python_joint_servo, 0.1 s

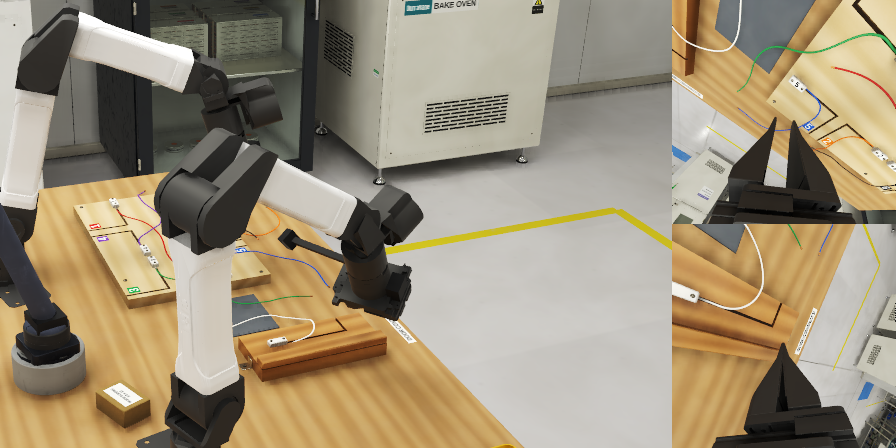R joints 7 -2 126 26 76 72, 398 -174 80, 46 30 -84, 74 39 55, 0. L joints 26 12 98 53 85 40, 372 100 95, 23 -20 -95, -20 95 -25, 20. Camera -512 -1275 914, 56 70 -44, 80 -60 5
right.servo_j([0.128, -0.042, 2.197, 0.455, 1.327, 1.259])
right.gripper.move(0.000)
left.servo_j([0.457, 0.217, 1.702, 0.918, 1.490, 0.705])
left.gripper.move(0.020)

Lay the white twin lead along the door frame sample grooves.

left.servo_j([0.635, 0.271, 1.655, 0.883, 1.603, 0.635])
